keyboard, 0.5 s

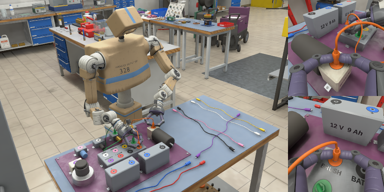R -56 850 1134, 72 47 -51, -57 -2 -82, 6, tips 0 -11 128, 0 11 129. L 17 827 1281, -24 35 -91, -97 -1 25, 6, tips 0 12 129, 0 -11 130. Base. Camera 906, -2 44 90, 100 4 0

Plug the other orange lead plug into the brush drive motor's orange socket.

R> f7 w1 x6 L> x6
